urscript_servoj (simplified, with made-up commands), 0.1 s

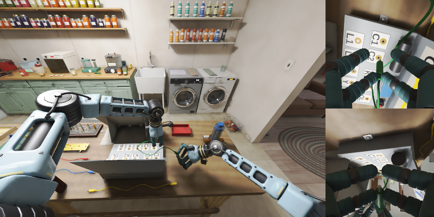R joints 55 28 -77 82 -75 48 27, 476 50 106, -6 78 -62, -100 -7 1, 4, tips 19 -10 109, 19 10 109, -19 11 109, -19 -11 109. L joints 103 40 -114 98 -81 74 -93, 484 177 174, -3 1 -100, -84 -55 2, 28, tips 19 22 131, 19 -22 131, -19 -9 128, -19 9 128. Torso joints 817. Base. Camera 138 28 673, 77 25 -59, 30 -95 0
right: servoj([0.9585, 0.4955, -1.3407, 1.4230, -1.3014, 0.8366, 0.4714])
right: rq_move(247)
right: set_thumb([0.019, -0.010, 0.109])
right: set_index([0.019, 0.010, 0.109])
right: set_middle([-0.019, 0.011, 0.109])
right: set_ring([-0.019, -0.011, 0.109])
left: servoj([1.7903, 0.7061, -1.9982, 1.7044, -1.4192, 1.2920, -1.6280])
left: rq_move(191)
left: set_thumb([0.019, 0.022, 0.131])
left: set_index([0.019, -0.022, 0.131])
left: set_middle([-0.019, -0.009, 0.128])
left: set_ring([-0.019, 0.009, 0.128])
set_torso([0.817])
set_base([0.000, 0.000, 0.0000])

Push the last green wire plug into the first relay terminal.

right: servoj([0.9590, 0.4958, -1.3397, 1.4222, -1.3000, 0.8381, 0.4706])
right: rq_move(246)
right: set_middle([-0.019, 0.005, 0.105])
right: set_ring([-0.019, -0.005, 0.105])
left: servoj([1.7685, 0.7693, -1.9969, 1.7463, -1.4702, 1.3965, -1.4942])
left: rq_move(192)
left: set_thumb([0.019, 0.022, 0.132])
left: set_index([0.019, -0.022, 0.132])
left: set_middle([-0.019, -0.002, 0.124])
left: set_ring([-0.019, 0.002, 0.124])
